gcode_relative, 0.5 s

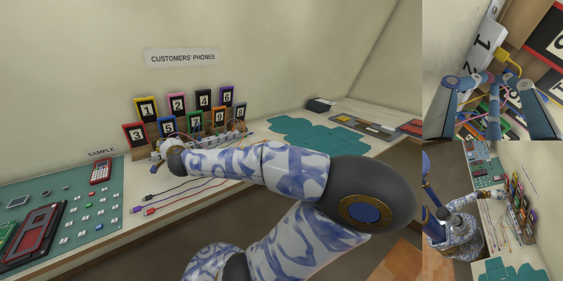R 530 61 60, 92 0 -39, 39 0 92, 11, tips 0 -18 144, 8 8 146, -7 9 147. Base. Head -26 35. Camera 18 112 418, 74 -36 -57, -44 -90 0

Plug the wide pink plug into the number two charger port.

G91 G1 X-1.3 Y-0.5 Z0.7 A-0.4 B18.9 C-0.1 S7.0
M100 (index) -1.3 -0.9 -0.4
M100 (middle) 1.4 -0.5 -0.9
